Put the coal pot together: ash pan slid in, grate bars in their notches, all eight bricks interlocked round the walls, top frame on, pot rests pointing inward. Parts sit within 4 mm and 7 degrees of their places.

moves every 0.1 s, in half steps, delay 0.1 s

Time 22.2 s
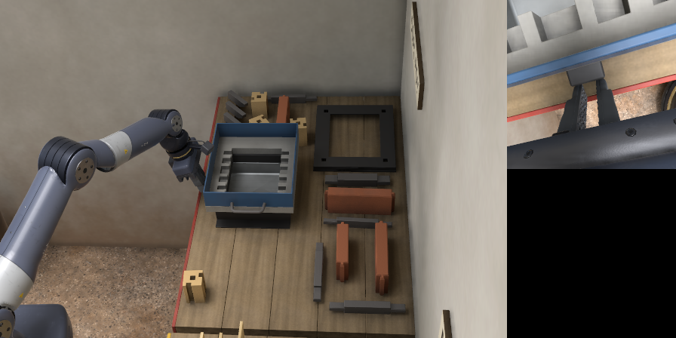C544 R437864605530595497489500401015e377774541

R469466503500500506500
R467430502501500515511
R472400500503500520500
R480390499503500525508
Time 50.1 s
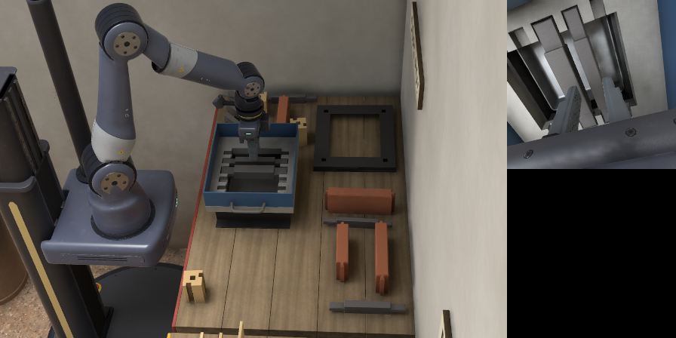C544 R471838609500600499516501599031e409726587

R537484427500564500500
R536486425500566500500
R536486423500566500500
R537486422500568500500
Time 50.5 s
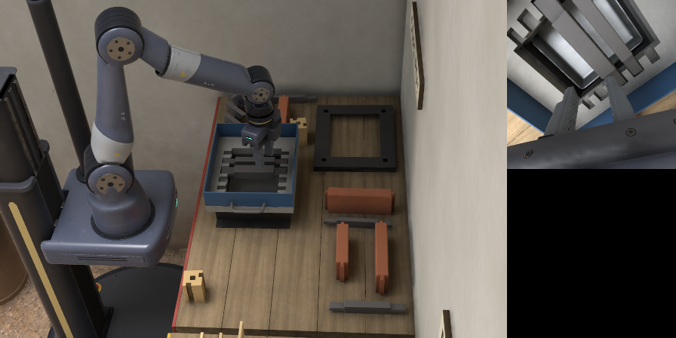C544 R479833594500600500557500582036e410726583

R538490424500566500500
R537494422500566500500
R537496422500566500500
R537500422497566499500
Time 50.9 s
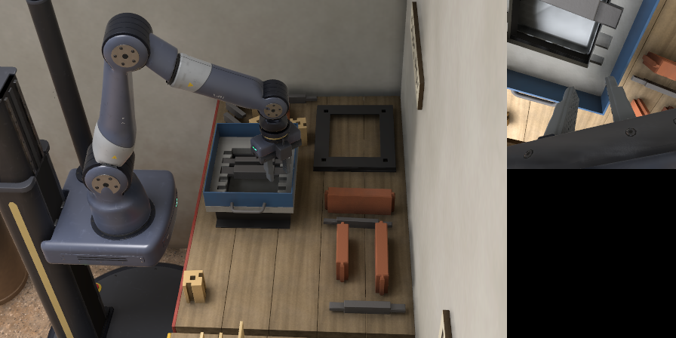C544 R487831578499600501590500544036e415728578

R536504425497566499500
R536508423500568500500
R536518425500566500500
R536526425500566500500
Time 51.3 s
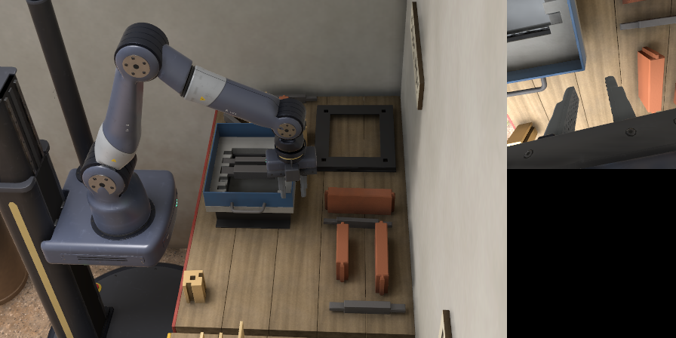C544 R495832561500600501600500494036e423731573

R536530425500566500500
R537532422497566499500
R536530425497566499500
R536530425500568500500
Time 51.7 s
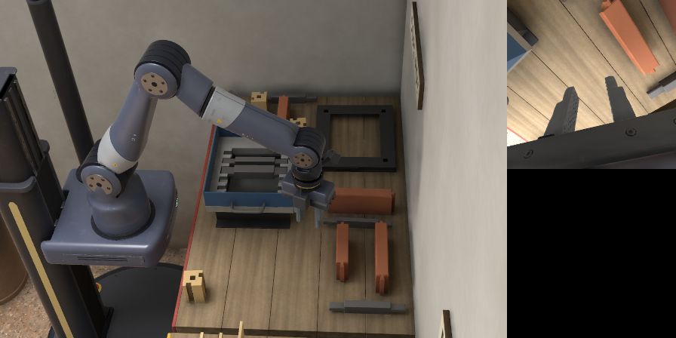C544 R503838544499600500585501447036e433737565

R536530425500566500500
R536532425499566498500
R536530425499566498500
R536530423500566500500
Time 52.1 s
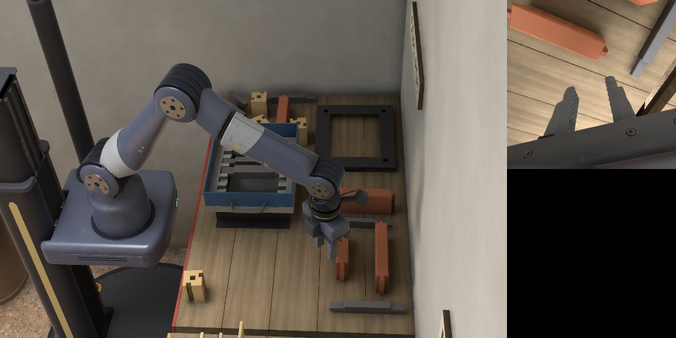C544 R511845528500600500548501412036e442746556

R535528427500564500500
R532526435497558499500
R523520451497542499500
R514512469500526500500
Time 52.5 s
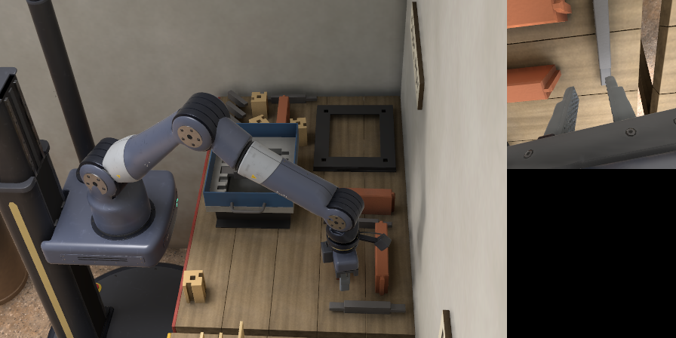C544 R519852512499600500503500400036e450758547

R506504487500514500500
hold
hold
hold
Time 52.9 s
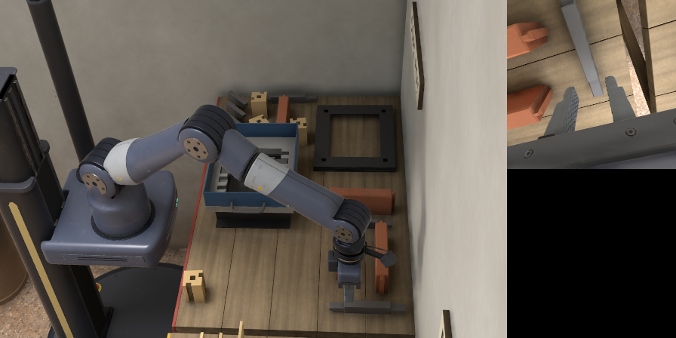C544 R521854507499600500489500401036e452762544

R498498501
hold
R496498501
hold
R496496501
hold
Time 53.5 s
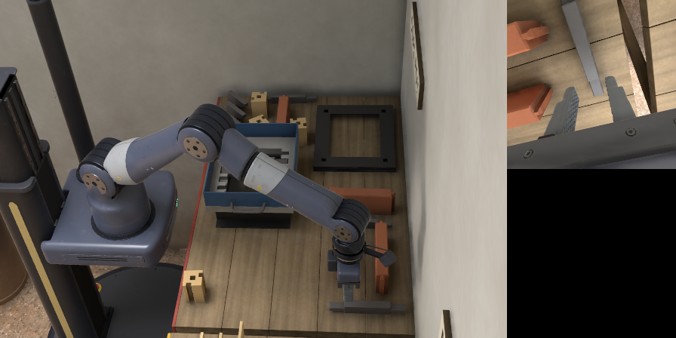C544 R521854508499600500490500401036e452762544

hold
hold
R506506500
R517516500
R531530497
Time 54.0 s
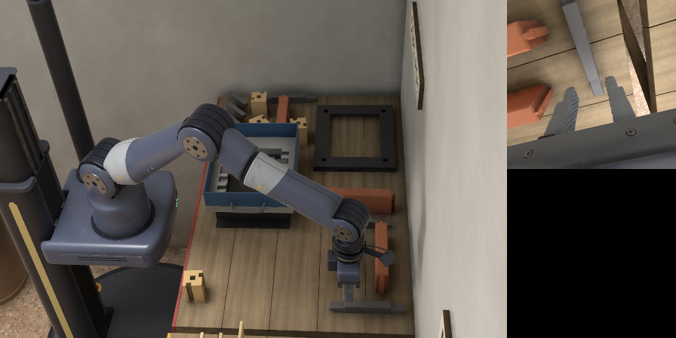C544 R521854508499600500490500401036e453762544

R541542496499500498500
R537546497
R529544498
R515534499
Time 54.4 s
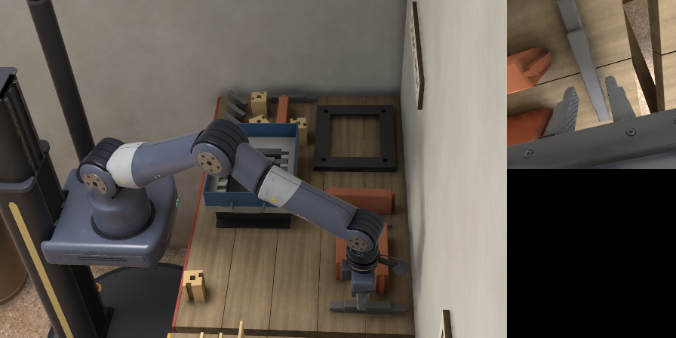C544 R529863507500600500490500401036e459773543

R504524500
R500510500
hold
hold
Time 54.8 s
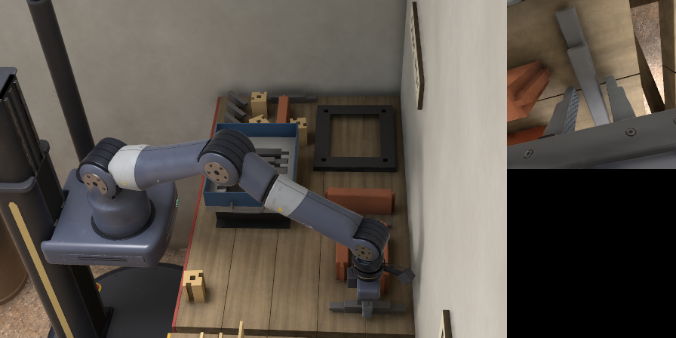C544 R531868507500600500490500401036e461778542

R498498501500500500464
hold
hold
hold
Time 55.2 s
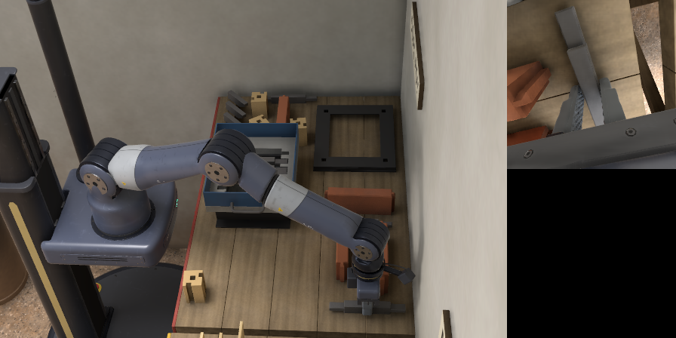C544 R531868507500600500490500401019e461778542

hold
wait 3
R496482501
R495462504
R488432515
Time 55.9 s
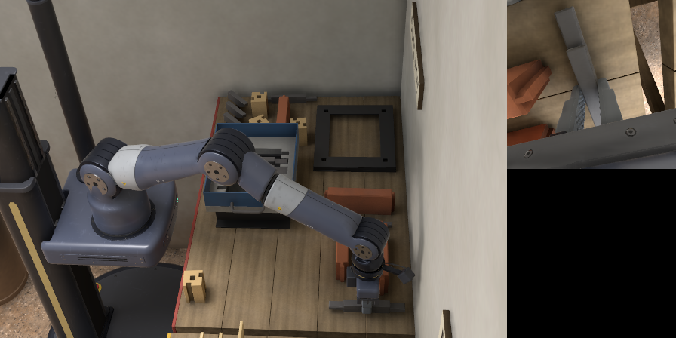C544 R531867507500600500490500401018e461777542

R480410527
R470402541
R460412553
R445434571
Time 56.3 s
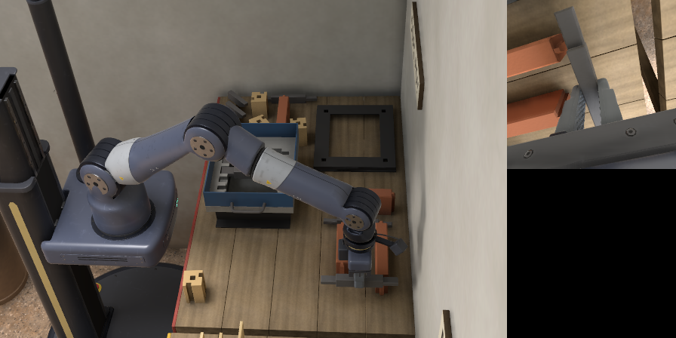C544 R526849514500600500490500401018e455764547

R434452588
R428460595
R427460597
R429462596
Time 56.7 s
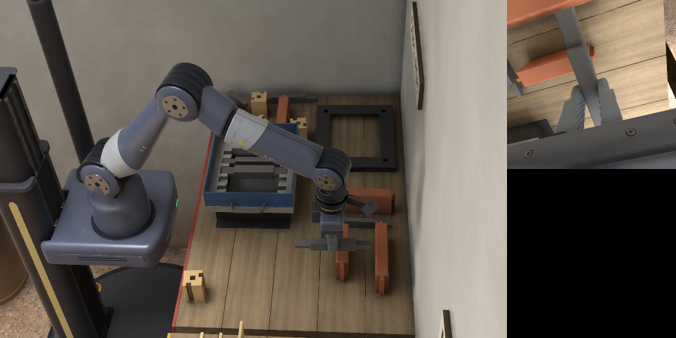C544 R512839533500600499490500401018e442745558

R429462596
R428462595
R429462596
R427470597
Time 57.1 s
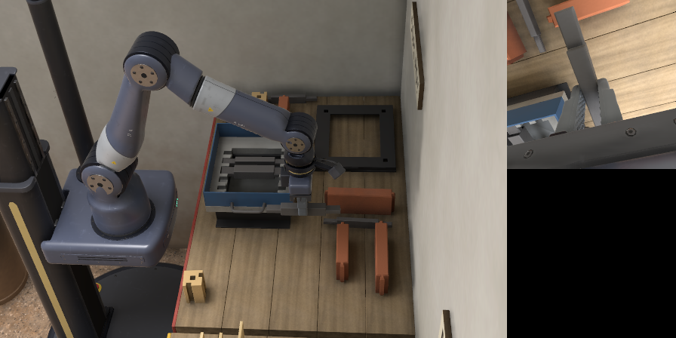C544 R497831554500600499490499401018e426733569

R426478600
R426486600
R428494599
R428500595503500501500
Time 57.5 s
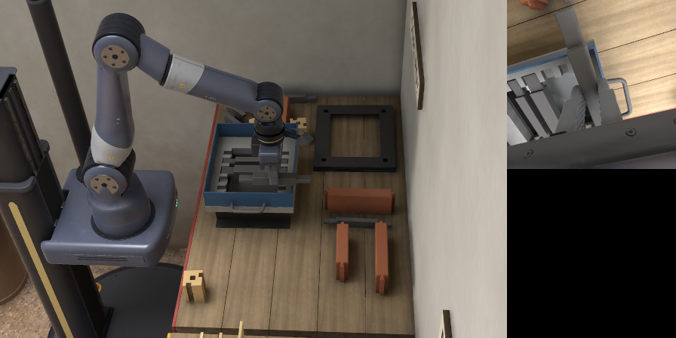C544 R482828576500600499490499401018e410726578

R436508586
R453534564
R473560542
R486560520
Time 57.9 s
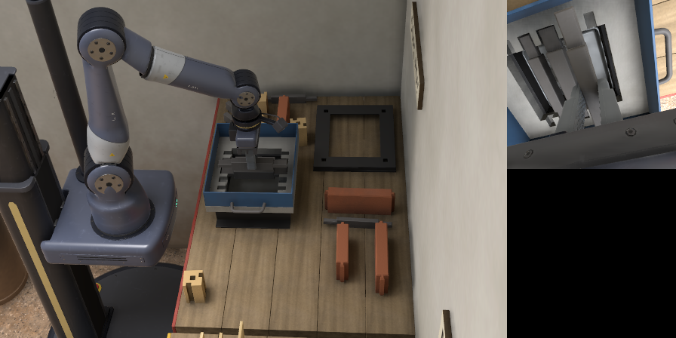C544 R470833592500600500490500401018e401724581

R495542508
R498518501
hold
hold
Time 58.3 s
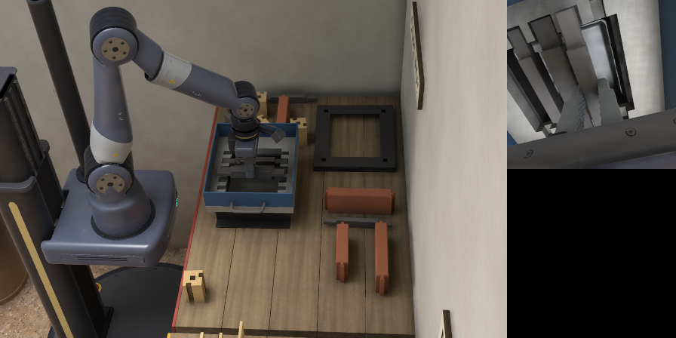C544 R468841594500600500490500401018e407726583

R500496500
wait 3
R501498497
hold
hold
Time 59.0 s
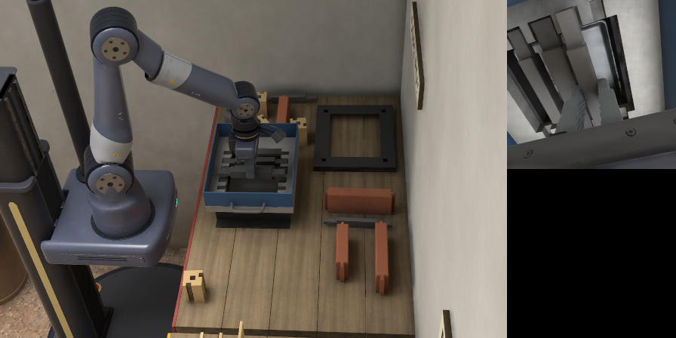C544 R469842594500600500490500401018e407726583

hold
R499498498
R499502498
R499506498
R500506500
R500508500
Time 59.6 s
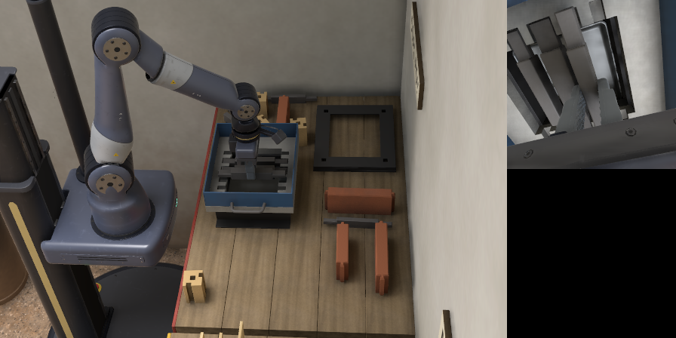C544 R469843594500600500490500401018e408726583

R499508498
R499508498
R497508499
R497508499
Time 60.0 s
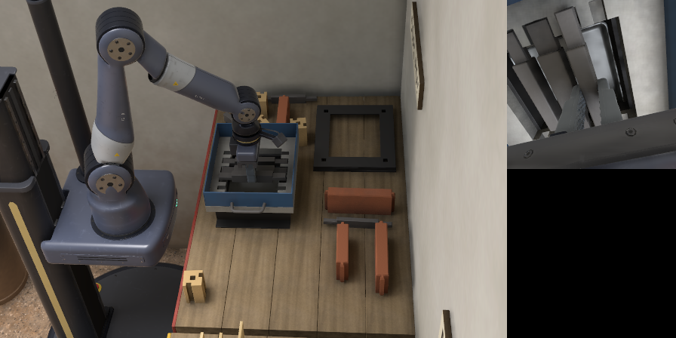C544 R469845594500600500490500401018e410726583

R500508500
R500508500
R497508499
R497506499
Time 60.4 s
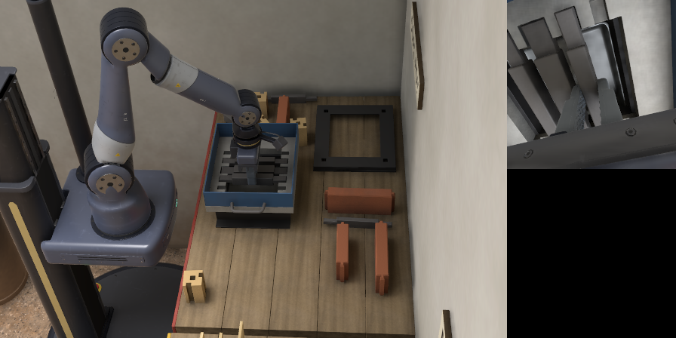C544 R469848594500600500490500401018e412727584

R499506498
R500506500
R499496498
hold
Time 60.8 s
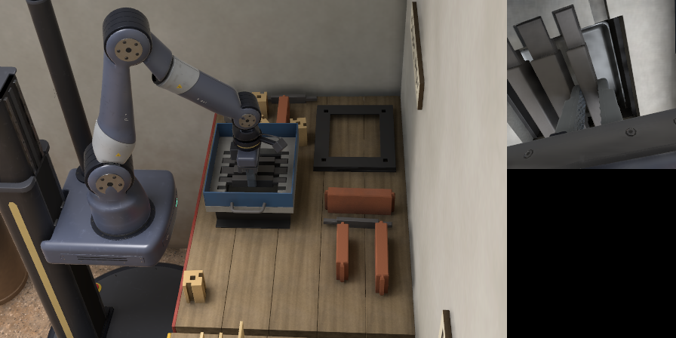C544 R469849594500600500490500401018e413727584

hold
hold
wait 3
R499500498500500500510
R499500498500500500505
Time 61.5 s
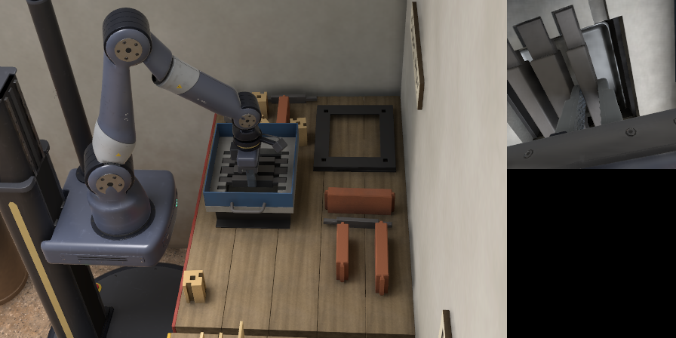C544 R469849594500600500490500401018e413727584

hold
hold
R498496501
R498484501
R499468498
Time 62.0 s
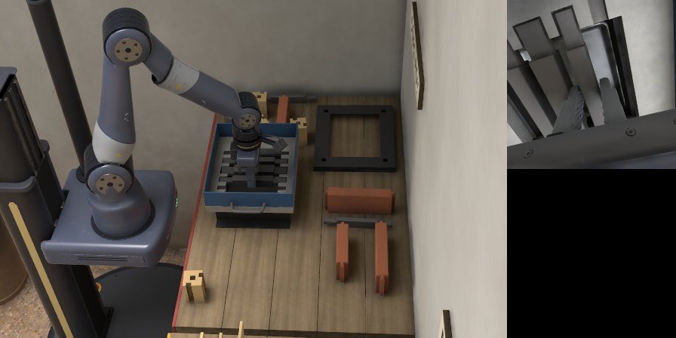C544 R469849593499600500490500401023e413727584

R505446496
R518432491500500500505
R548440480500502500500
R580456468500502500503
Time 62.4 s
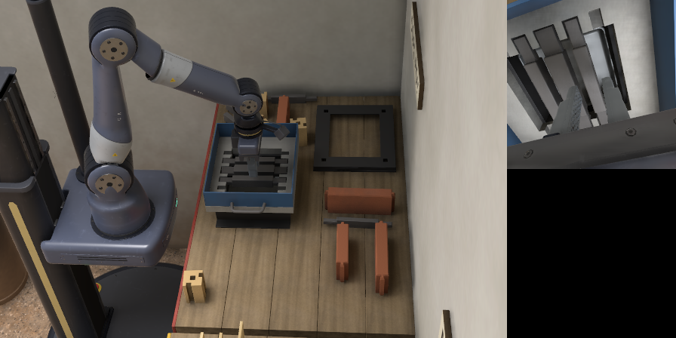C544 R472837592500600500489500401028e406725582

R602470458500502500500
R607482456500504500500
R607500456
R604518458
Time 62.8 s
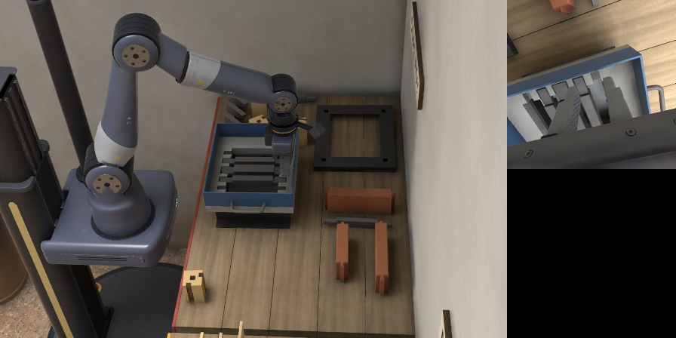C544 R494831584499600500487500401031e418729581

R596544460499502498500
R591564462499504498500
R582572468
R569570473499502498500
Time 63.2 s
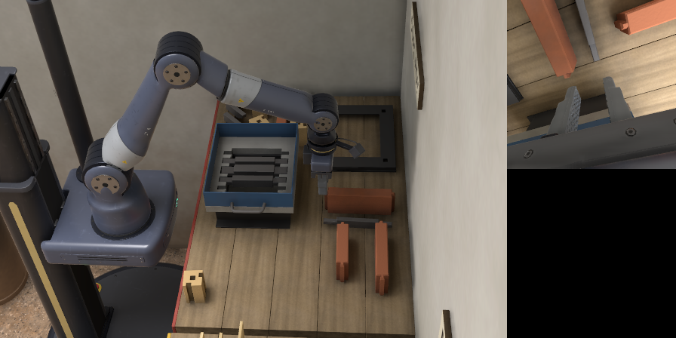C544 R515842575499600500485500401031e439740578

R542558482
R518540491
R506520498
hold
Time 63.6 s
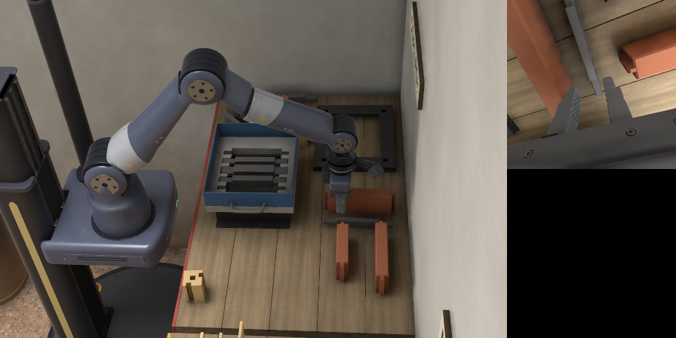C544 R523853572499600500484500401031e450750576

hold
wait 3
R497496499
hold
hold
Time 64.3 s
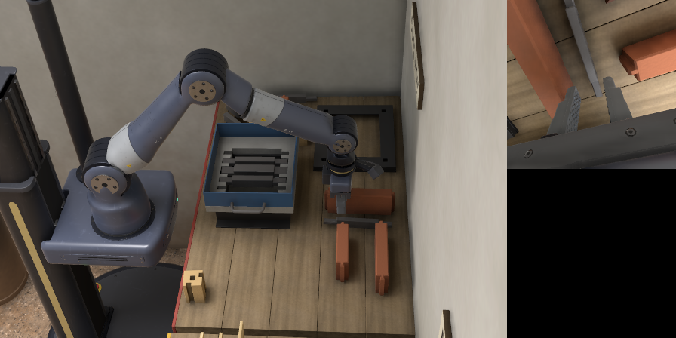C544 R523853572500600500484500401031e451750576

hold
R504506499
R514516497
R528530496
R537542495
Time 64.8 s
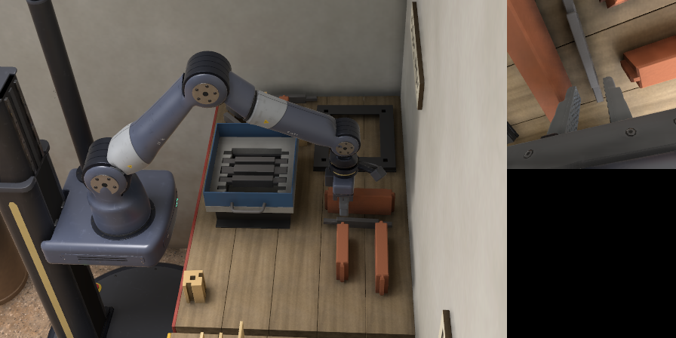C544 R525856571500600500484500401031e452752576

R534546494
R523544494500502500500
R511534496
R504524499
